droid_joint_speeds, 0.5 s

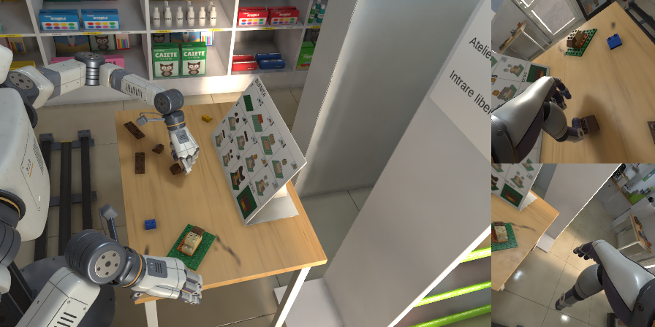R joints 117 93 -88 137 -95 84 -136, 390 -345 267, 0 0 -100, 100 0 0, 96, tips 15 -12 123, 21 106 124, 4 106 125, -13 107 122, -28 104 102. L joints 54 56 -61 108 88 -60 -29, 497 179 49, 1 0 -100, -33 94 0, 26, tips 16 -18 107, 16 -75 108, 6 -44 74, -10 -40 66, -21 -39 59. Torso joints 560. Base. Camera 364 -708 1035, 26 64 -72, 96 -25 12

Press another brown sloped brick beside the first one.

[0.00, 0.00, 0.00, 0.00, 0.00, 0.00, 0.00, 0.00, 0.000, 0.000, 0.000, 0.000, 0.000, 0.000, 0.000, 0.000, 0.000, 0.000, 0.000, 0.000, 0.000, 0.000, 0.000, -0.09, 0.07, 0.03, -0.11, 0.15, 0.00, -0.33, 0.73, 0.000, 0.000, 0.000, 0.000, 0.000, 0.000, 0.000, 0.000, 0.000, 0.000, 0.000, 0.000, 0.000, 0.000, 0.000, 0.000, 0.000, 0.000, 0.000]
